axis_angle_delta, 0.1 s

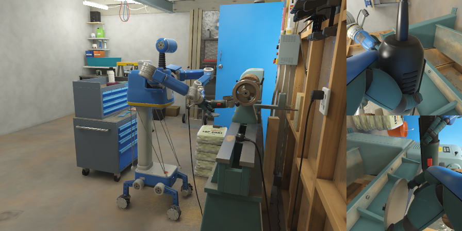R 549 -294 974, 71 0 -71, -1 100 0, 64, tips 15 -6 124, 15 101 125, 6 45 63. L 488 -45 983, 78 1 -62, 1 100 3, 38, tips 25 -25 123, 19 -76 126, 9 -79 125. Base. Camera 837 -1998 1373, -31 92 -24, 95 32 1

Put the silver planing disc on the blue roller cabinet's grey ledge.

right position: -0.2 0.0 0.2; rotation: -0.58 -0.82 0.03 0.2; gripper: 4.9; thumb: 0.1 3.1 0.1; index: 0.1 -2.9 0.3; middle: 0.0 0.0 0.0
left position: 0.6 -0.2 0.7; rotation: 0.19 -0.98 0.00 1.5; gripper: 2.2; thumb: -0.4 -3.8 -1.7; index: 0.1 1.2 -0.1; middle: -0.4 1.8 -0.5
base: 0.0 0.0 0.0
